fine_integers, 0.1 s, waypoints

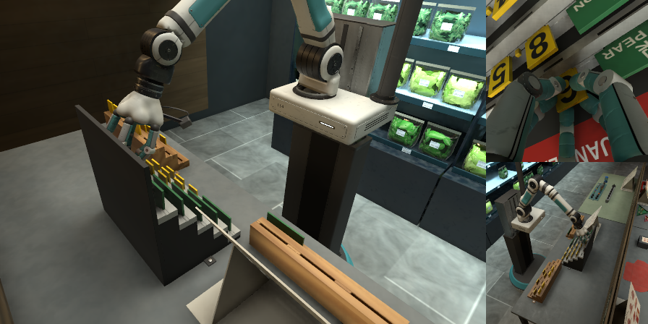R 703 -39 241, 46 0 -89, 89 1 46, 24, tips 0 -16 147, 18 -6 147, 14 18 146, -13 17 145, -18 -7 147. Base. Camera 925 573 627, -58 -61 -55, -74 68 3
70299,-3904,24131,19434,19706,4746,2430,0,-1581,14732,1824,-648,14698,1361,1842,14554,-1301,1742,14546,-1832,-691,14669,0,0,0

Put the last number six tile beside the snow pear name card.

70458,-3923,24236,19433,19698,4754,5244,0,-2312,14694,2306,-777,14687,2496,3224,14606,-2410,3161,14587,-2342,-743,14664,-9,21,2
